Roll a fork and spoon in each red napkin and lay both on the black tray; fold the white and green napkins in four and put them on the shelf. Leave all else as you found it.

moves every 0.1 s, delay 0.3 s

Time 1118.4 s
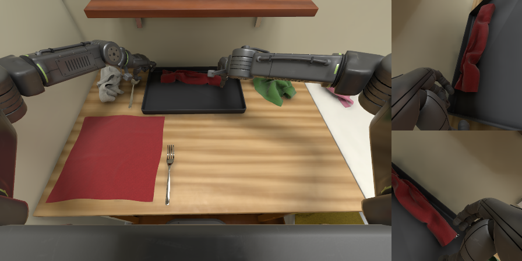C557 R525606377493598521497479598049t512508604i518570605m503570605r489571602l477573591e591550304 L448616392492597524423509437028t513488590i513432592m505464562r492466555l482467550e407555301 E500557

L480510496506519507500t501497500i501505500m500501500r501500500l500500499
L480510496505519506500i500504501l501500500
L482509496505517506500t500500501i500502501m500500501r500500501l500500501
L484508497505516505500t500499500
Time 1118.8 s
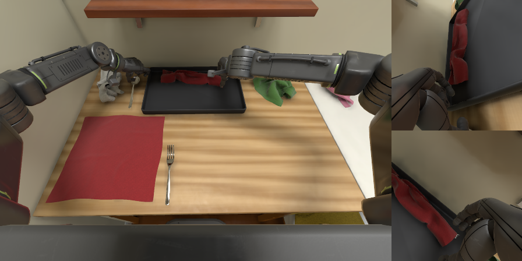C557 R525606377493598521497479598049t512508604i518570605m503570605r489571602l477573591e591550304 L441620391491595531411506455021t513483590i514437590m505463562r491466555l482467550e405560299 E500557

L486507497505514504500t500498500i500502500
L488506497504512503500t500497499i501504499m500500499r500500499l500500499
L490504497504509503500t501492498i502509497m500500497r500500498l500500498
L494502498502506502500t500499500i500501500m500499500r500499500l501500500
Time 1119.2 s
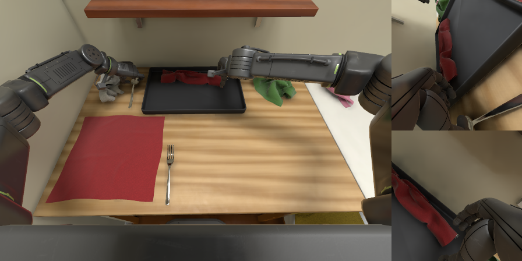C557 R525606377493598521497479598049t512508604i518570605m503570605r489571602l477573591e591550304 L435623391492592539403502474018t514482591i514440591m505464563r492466556l482467550e405565298 E500557

Li499497501m500500501r500500501
Ll500500501
L501499498
hold
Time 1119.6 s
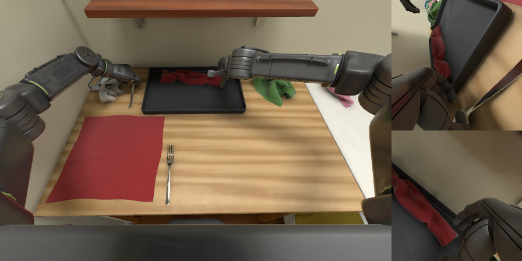C557 R525606377493598521497479598049t512508604i518570605m503570605r489571602l477573591e591550304 L431625391494590543401500485013t514478590i515444591m505463562r492466555l482467550e407567299 E500557

hold
L501503499501501500500
L501507500501502500500t500496499i500503499m500500499r500500499
L501512501t500498500i500502500m500500501r499500500
L501513501500502500500t501496499i501504499m500500499r500500499
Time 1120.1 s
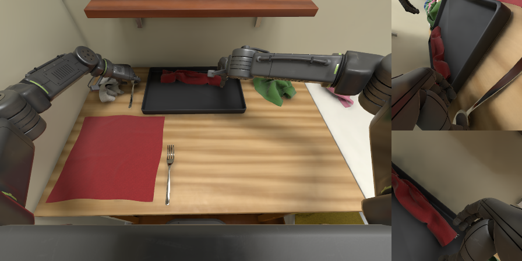C557 R525606377493598521497479598049t512508604i518570605m503570605r489571602l477573591e591550304 L431625390494590543401500485015t514480590i514441591m505464562r492466556l482467550e407567299 E500557

L501513500t501490497i501509497m500500498r500500498l501500498
L501511499t500499500i500502500m500499500r501500500l501500500
L501511497500501501500t500503501i500497501m500500501r500500501
L501509497i499495502l500500501
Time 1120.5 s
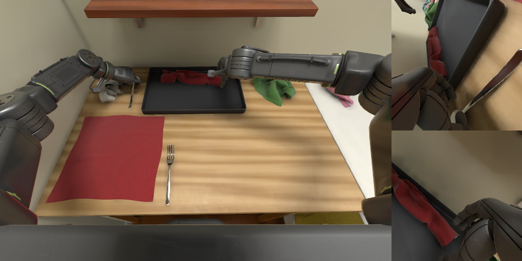C557 R525606377493598521497479598049t512508604i518570605m503570605r489571602l477573591e591550304 L431628391495590544401500487011t514477590i514443591m505464562r491466555l482467550e410569300 E500557

L500507498
L500505499
L501503499
L501501498
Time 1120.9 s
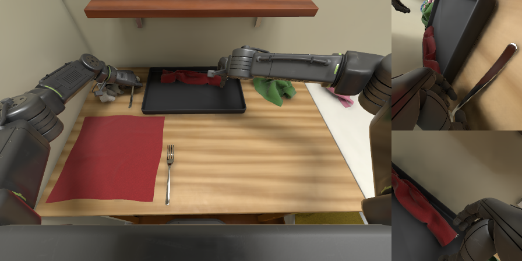C557 R525606377493598521497479598049t512508604i518570605m503570605r489571602l477573591e591550304 L431633391495590543401500489010t514476590i515444591m505463562r492466555l482467550e413572301 E500557

hold
hold
hold
hold
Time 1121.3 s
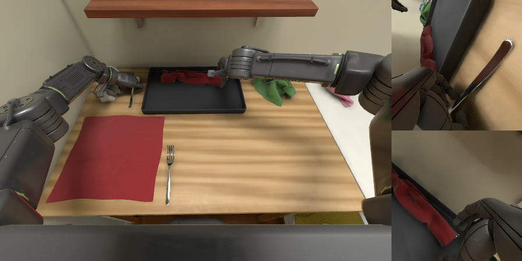C557 R525606377493598521497479598049t512508604i518570605m503570605r489571602l477573591e591550304 L431634391495590543401500489012t514478590i514443591m505464562r492466555l482467550e414573301 E500557

hold
L501498497
hold
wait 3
Lt500495500i500505500
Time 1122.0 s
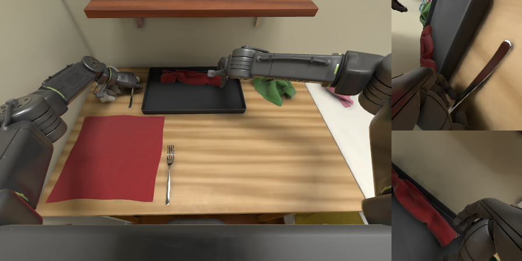C557 R525606377493598521497479598049t512508604i518570605m503570605r489571602l477573591e591550304 L431634391495590543401500489012t514478590i514443591m505464562r492466555l482467550e414572301 E500557

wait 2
Li500505500
Li500505500
Lt500499500i501505500
Lt500498500i501505500
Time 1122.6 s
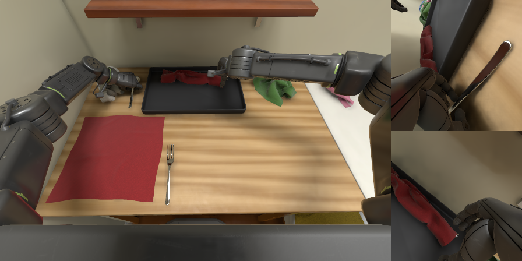C557 R525606377493598521497479598049t512508604i518570605m503570605r489571602l477573591e591550304 L431634391495590543401500489005t514473590i515448592m505464562r492466555l482467550e414572301 E500557

Lt500497500i500505500
Lt500496500i500505499
Lt500496500
Lt500496500i500501500
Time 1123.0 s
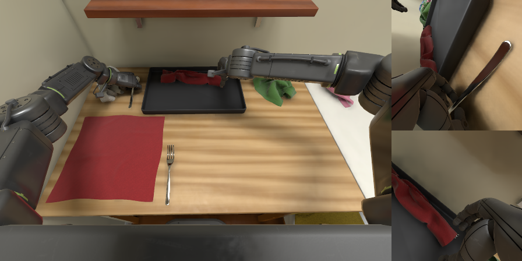C557 R525606377493598521497479598049t512508604i518570605m503570605r489571602l477573591e591550304 L431634391495590543401500489000t514471590i516454592m505464562r492466555l482467550e414572301 E500557

Lt500496500
Lt500496500
Lt500499499i500502499
Lt501497498i501505497m500500499r500500498l500500499
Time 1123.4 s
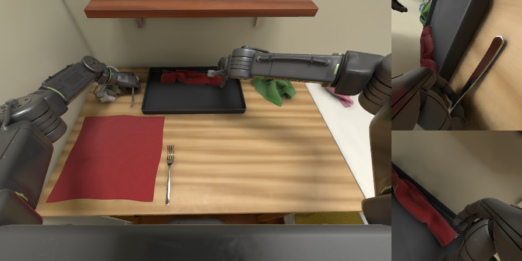C557 R525606377493598521497479598049t512508604i518570605m503570605r489571602l477573591e591550304 L431634391495590543401500489000t514468591i516457592m505464562r492466555l482467550e414572301 E500557

Lt501496497i501506496m500500497l500500498
Li501505497r500500497l501500498
Lm500500497l501500498
Lm500500497r500500498l501500498
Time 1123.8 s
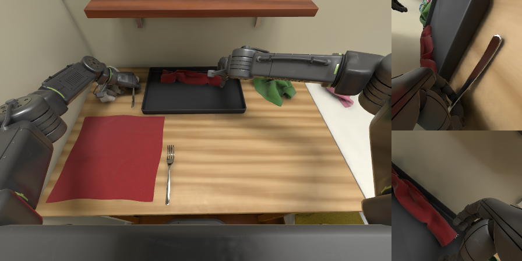C557 R525606377493598521497479598049t512508604i518570605m503570605r489571602l477573591e591550304 L431634391495590543401500489000t514466590i516457592m505464562r492466555l482467550e414572301 E500557

Lr500500498l500500498
Lt501497498i501503498
L501499498t500499499i500500499m500500502r500500501l500500501
Lt500502500i499496500m500500502l500500503
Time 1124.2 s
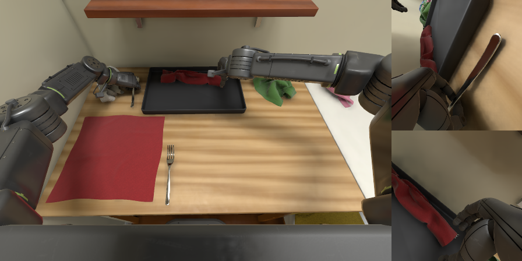C557 R525606377493598521497479598049t512508604i518570605m503570605r489571602l477573591e591550304 L431634391495590543401500489000t515466590i516458591m505464558r492466552l483467547e414572301 E500557

Li499495501m500500505
Lt500502501m500500502r500500502l500500502
Lm500500502
Lt500504500i499496500m500500501r500500502l500500501
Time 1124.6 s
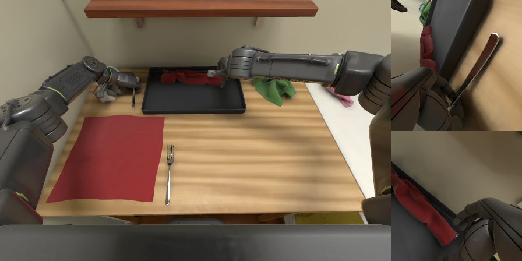C557 R525606377493598521497479598049t512508604i518570605m503570605r489571602l477573591e591550304 L431634391495590543401500489000t515468590i516454591m505464559r492467553l482467549e414573301 E500557

hold
Lm500500501
Li500499500
Lt500503500i500497500r500500501
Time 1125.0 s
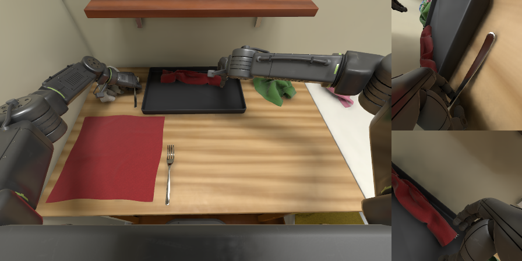C557 R525606377493598521497479598049t512508604i518570605m503570605r489571602l477573591e591550304 L431634391495590543401500489000t515470591i515451592m505464562r492467554l482467550e414573301 E500557

L501499498
hold
hold
Lt500502500i499498499
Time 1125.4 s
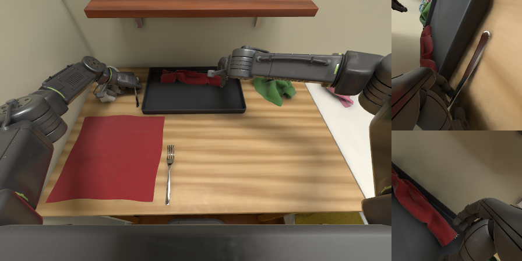C557 R525606377493598521497479598049t512508604i518570605m503570605r489571602l477573591e591550304 L431634391495590543401500489005t514473590i515448592m505464562r492467555l482467550e414573301 E500557

hold
L501499499i500499500
L501498501
L500498504
L500497506
L501498506
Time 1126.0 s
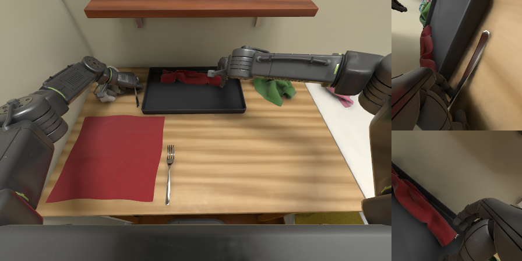C557 R525606377493598521497479598049t512508604i518570605m503570605r489571602l477573591e591550304 L432635392495590543401500489009t514476590i515445592m505464562r492467556l482467550e415573302 E500557

L502497504e540496516
Le535496511
hold
hold
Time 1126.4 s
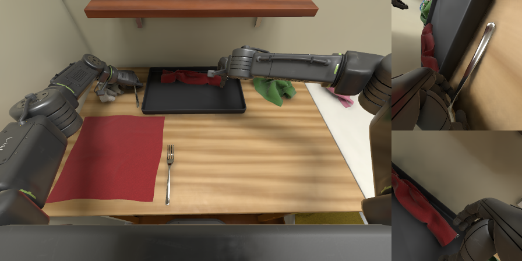C557 R525606377493598521497479598049t512508604i518570605m503570605r489571602l477573591e591550304 L431634394495590544401500489009t514476590i515445592m505464562r492467556l482467550e425572306 E500557

hold
hold
hold
hold
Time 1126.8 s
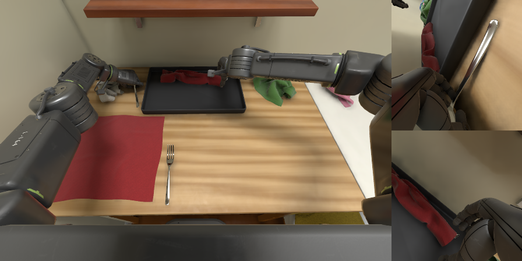C557 R525606377493598521497479598049t512508604i518570605m503570605r489571602l477573591e591549304 L431634395495590544401500489009t514476590i515445592m505464562r492467556l482467550e430571308 E500557

Lt500498500i500503500
Lt500495500i500505500
Li500505500
Li501505500
Li501505500
Li501505500
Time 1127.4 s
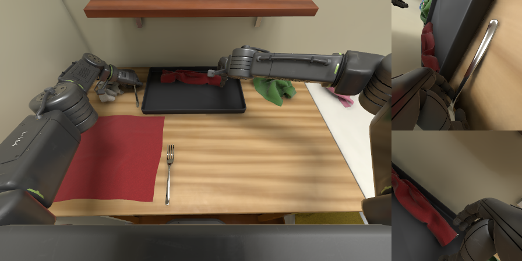C557 R525606377493598521497479598049t512508604i518570605m503570605r489571602l477573591e591549304 L431634395495590544401500489003t514472590i515449592m505464562r492467556l482467550e430571308 E500557

Lt500498500i500505500
Lt500497500i500505499
Lt500496500i500503499
Lt500496500
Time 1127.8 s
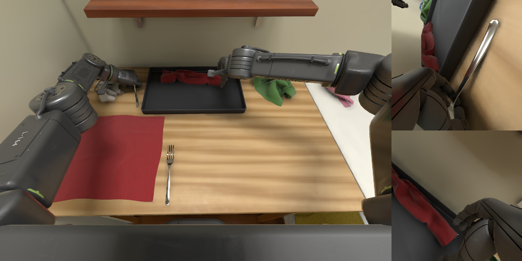C557 R525606377493598521497479598049t512508604i518570605m503570605r489571602l477573591e591549304 L431634395495590544401500489000t514470590i516455592m505464562r492467556l482467550e430571308 E500557

Lt500496500
Lt500496500
Lt500499499i500503499
Lt501498498i501504498m500500498r500500498l500500498
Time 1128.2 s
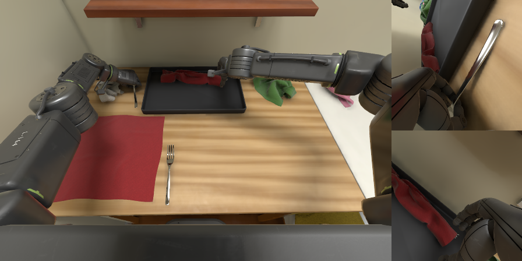C557 R525606377493598521497479598049t512508604i518570605m503570605r489571602l477573591e591549304 L431634395495590544401500489000t514467591i516457592m505464562r492467556l482467550e430571308 E500557

Lm500500497
Lr500500497l501500498
Lm500500498l501499498
Lm500500498r500499498
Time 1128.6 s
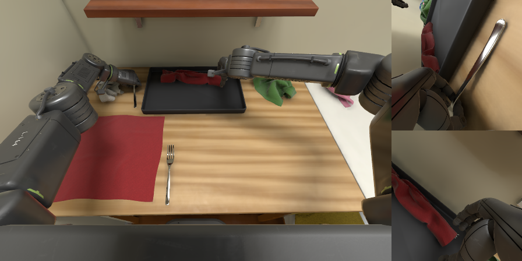C557 R525606377493598521497479598049t512508604i518570605m503570605r489571602l477573591e591549304 L431634395495590544401500489000t515467590i516458592m506464561r492467554l482467549e430571308 E500557

hold
Lr500499499l500500499
Le494501498
L501497496e481501494
L500495495
L500494494
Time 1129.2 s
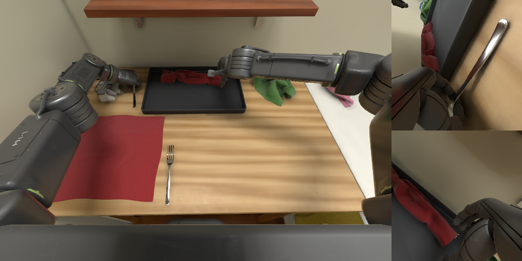C557 R525606377493598521497479598049t512508604i518570605m503570605r489571602l477573591e591549304 L431634395495590544401500489000t515467590i516458591m506464558r492466552l482466547e430571308 E500557

L500493494
L501493495
L501492495500500499500
L501492494499500499500
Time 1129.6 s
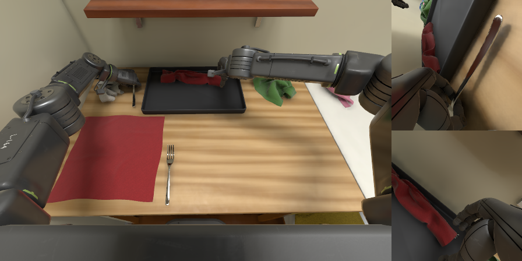C557 R525606377493598521497479598049t512508604i518570605m503570605r489571602l477573591e591550304 L431633394495590543401500489000t515467590i516458591m506464558r492466551l482466546e421571305 E500557

L500491492498500499500
L501490490496500499500
L500489490495500499500
L501490490494500499500
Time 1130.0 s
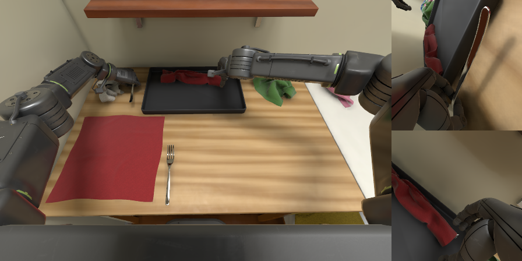C557 R525606377493598521497479598049t512508604i518570605m503570605r489571602l477573591e591550304 L431631393495590543401500489000t515467590i516458591m506464558r492466551l482466546e417570304 E500557

L501491490495500500500
L501492491496500500500
L501494493497500500500
hold
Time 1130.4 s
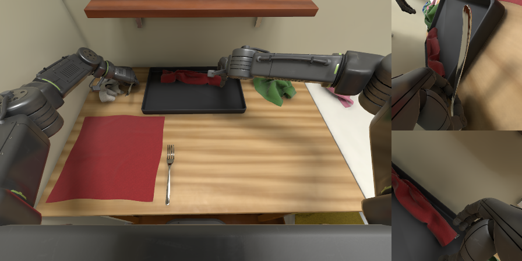C557 R525606377493598521497479598049t512508604i518570605m503570605r489571602l477573591e591550304 L431628391496593537401500488000t515467590i516458591m506464558r492466551l482466546e413568302 E500557

hold
hold
L501501497
L501504495499501500500
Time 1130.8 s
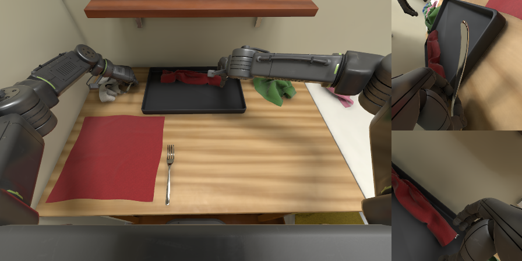C557 R525606377493598521497479598049t512508604i518570605m503570605r489571602l477573591e591550304 L431627389496594534401500488000t515467590i516458591m506464558r492466551l482466546e412567302 E500557

L501507493498501500500
L501508492498501499500
L501508491498501500500
L500507490498501500500
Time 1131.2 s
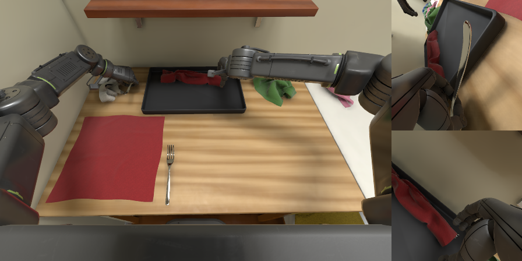C557 R525606377493598521497479598049t512508604i518570605m503570605r489571602l477573591e591550304 L431628388496594534401500489000t515467590i516458591m506464558r492466551l482466546e412567302 E500557

L500505489497501500500
L500504488496501499500
L501502486495501499500
L501501485495501500500
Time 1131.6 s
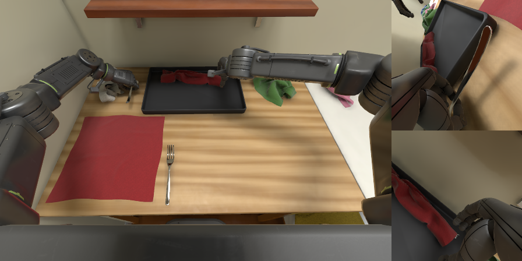C557 R525606377493598521497479598049t512508604i518570605m503570605r489571602l477573591e591550304 L431631386497595531400500490000t515467590i516458591m506464558r492466551l482466546e411569301 E500557

L501500486495501500500
L501501486495501500500
L501501487495501499500
L501502487496501499500
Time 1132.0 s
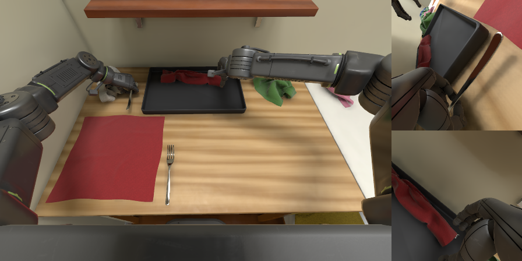C557 R525606377493598521497479598049t512508604i518570605m503570605r489571602l477573591e591550304 L431632381498597526400500491000t515467590i516458591m506464558r492466551l482466546e408569299 E500557

L501502488496502499500
L501503488497502500500
L501503490497501500500
L501502491
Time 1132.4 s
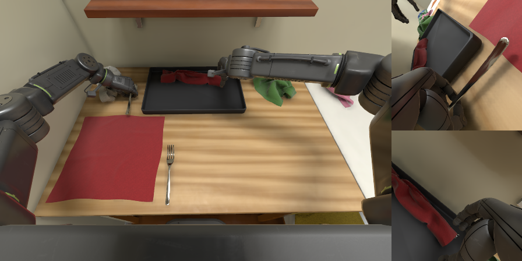C557 R525606377493598521497479598049t512508604i518570605m503570605r489571602l477573591e591550304 L431633378499598521400500492000t515467590i516458591m506464558r492466551l482466546e407569298 E500557

hold
hold
hold
hold
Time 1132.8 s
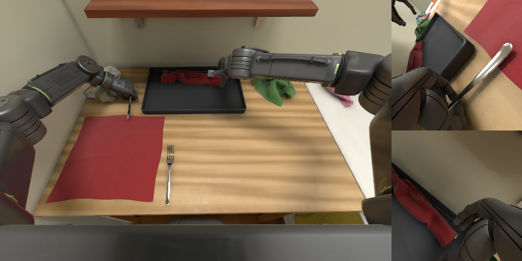C557 R525606377493598521497479598049t512508604i518570605m503570605r489571602l477573591e591550304 L432634374499598517400500494000t515467590i516458591m506464558r492466551l482466546e405569297 E500557

hold
L501499495499501500500
L500499492498501500500r500500499
L500499489497500500500m500500499
L500499488496500500500
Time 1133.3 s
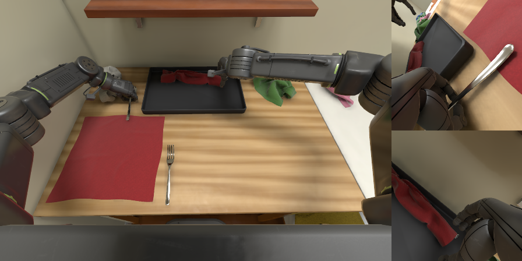C557 R525606377493598521497479598049t512508604i518570605m503570605r489571602l477573591e591550304 L432634374499599517400500494000t515467590i516458591m506464558r492466551l482466546e405569297 E500557

L501499489
L501499491497500500500t500497499i500503498
L501499494
Lm500499499
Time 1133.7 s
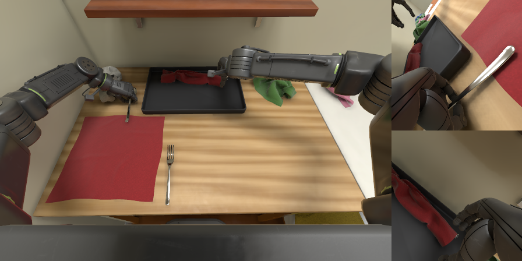C557 R525606377493598521497479598049t512508604i518570605m503570605r489571602l477573591e591550304 L432634371499599513400500494000t515467590i516458591m506464557r492466551l482466546e403569295 E500557

L500500498t500498499i500501499m500500501r500500501
Lt500501500i499497500m500500504r500500502l500500501
Lt500503500i499494500r500502503
Lm500500504r500501503l500500501
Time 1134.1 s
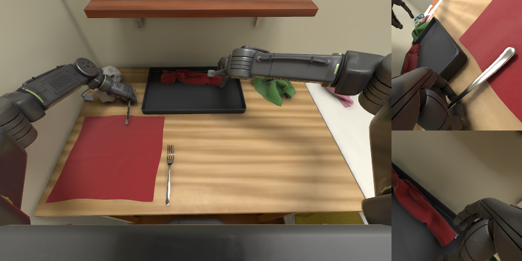C557 R525606377493598521497479598049t512508604i518570605m503570605r489571602l477573591e591550304 L432634369500599512400500494000t514467590i516458591m506463556r492466551l482466546e402569295 E500557

Ll500500501
Lt500502500i499497500l500500501
Lt500503500r500499501l500500501
Li500498500l500501503
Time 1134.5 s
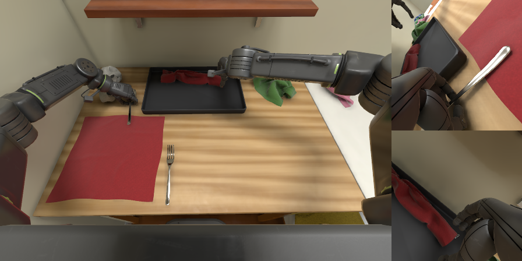C557 R525606377493598521497479598049t512508604i518570605m503570605r489571602l477573591e591550304 L432635369500599511400500494000t514469590i515452591m506464561r492467554l482466547e402569295 E500557

hold
Lt501502500i500498500
Lt500503500i499497500
Lt500503500
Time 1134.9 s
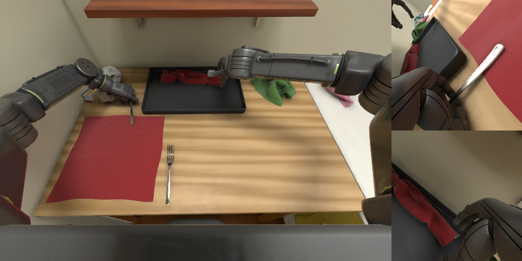C557 R525606377493598521497479598049t512508604i518570605m503570605r489571602l477573591e591550304 L432635369500599511400500494003t514472590i515450592m506464562r492466555l482467549e403569295 E500557

hold
Lt500502500i500498500
Lt500504500i500497500
Lt500503500
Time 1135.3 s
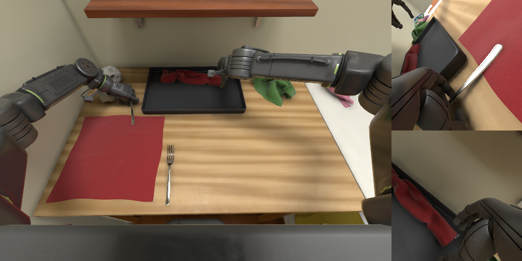C557 R525606377493598521497479598049t512508604i518570605m503570605r489571602l477573591e591550304 L432635369500599511400500494007t514475590i515447592m506464562r492466555l482467550e403569295 E500557

hold
Lt500502500i500497500
Lt499503500i499497500
Li499497500
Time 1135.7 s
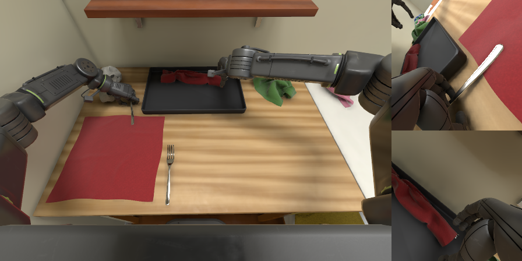C557 R525606377493598521497479598049t512508604i518570605m503570605r489571602l477573591e591550304 L432635369500599511400500494012t514478590i515444592m506464562r492466555l482467550e403569295 E500557

Lt500502500
Lt500503500i500498499
L501496499501500501500t500503500i500497499
L501492500i500498500
L501486501502500500500t499504500i499495500
L500482501i500497500
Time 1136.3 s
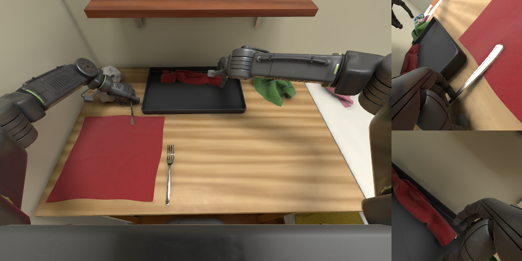C557 R525606377493598521497479598049t512508604i518570605m503570605r489571602l477573591e591550304 L432635369500599511400500494018t514482590i514440591m506464562r492466555l482467550e402569295 E500557

L500481502502500500500t499506500i499495500
L501481504503500500500t500503500i500498500
L501483507504500500500t500506502i499494502
L501485511505500500500t500502500i500497500
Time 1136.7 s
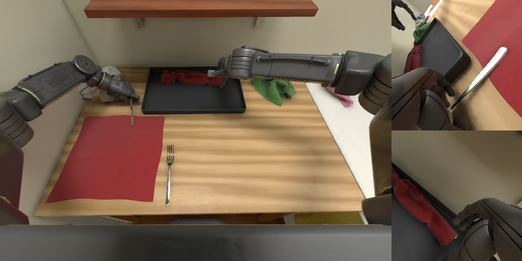C557 R525606377493598521497479598049t512508604i518570605m503570605r489571602l477573591e591550304 L431631370499599513400500494023t513485590i513436591m506464562r492466555l482467550e401567294 E500557

L500487516506500501500t500506504i499494504
L500488519506500501500t500504503
L501490519506500501500t500505505i500495505
L501491515505500500500
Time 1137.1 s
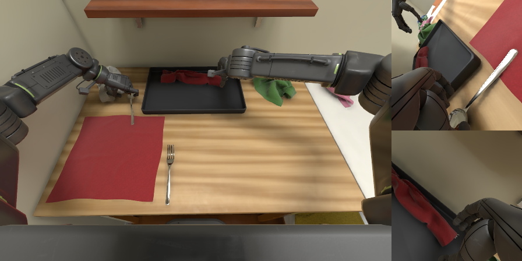C557 R525606377493598521497479598049t512508604i518570605m503570605r489571602l477573591e591550304 L432625372499599517400500494031t513491591i513430592m506464562r492466555l482467550e401565295 E500557

L501494509504500500500t500502503
Li500500501
hold
hold
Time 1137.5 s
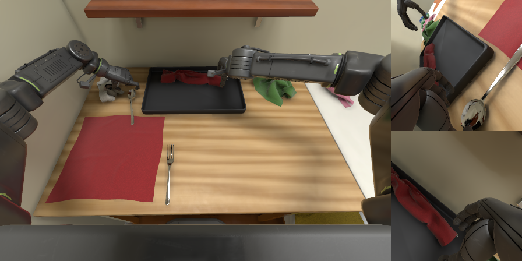C557 R525606377493598521497479598049t512508604i518570605m503570605r489571602l477573591e591550304 L431622380499597524400500494040t513496596i513425597m506464562r492466555l482467550e405565298 E500557

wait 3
L501499499
hold
hold
L501499499
hold
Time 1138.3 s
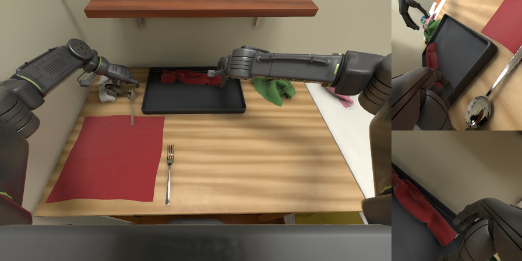C557 R525606377493598521497479598049t512508604i518570605m503570605r489571602l477573591e591550304 L431621381498597525400500494040t513497598i513425598m506464562r492466555l482467550e405565298 E500557

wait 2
Lt500502501i501498502m499500504
Lt500506505i503493506m499496520
Lt501510506i504490506m499476537
Lt500511504i505490503m499454537
Lt501507501i505496501m499456523
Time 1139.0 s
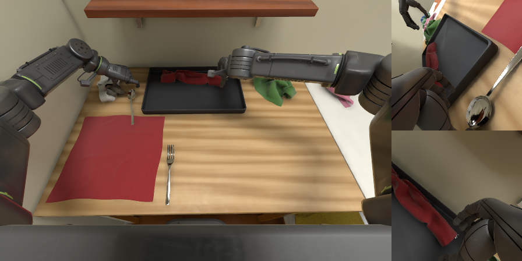C557 R525606377493598521497479598049t512508604i518570605m503570605r489571602l477573591e591550304 L431621381498597526400500494044t513499599i513421601m505464568r492466555l482467550e405565298 E500557

Lt499504500i503497500m502470506
Lm502485500
hold
hold
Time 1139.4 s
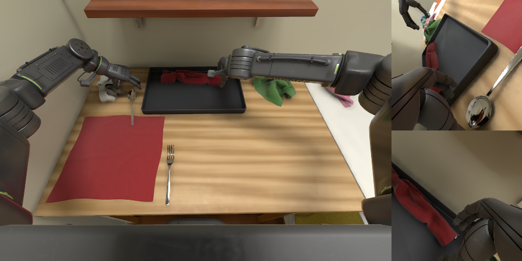C557 R525606377493598521497479598049t512508604i518570605m503570605r489571602l477573591e591550304 L431621381498597525400500494081t514510603i519412604m504418606r492466555l482467550e405565298 E500557

Lt500498500m500501500
L501500499500499500500t500497501i500503501m500503500
L501501499499497500500t500494502i500502501m500502501
L501501499499496500500t500488502i500504501m500504500r500500499l500500498
L501501498499495500500t500496501i500505501m500505500r499500500l501500500
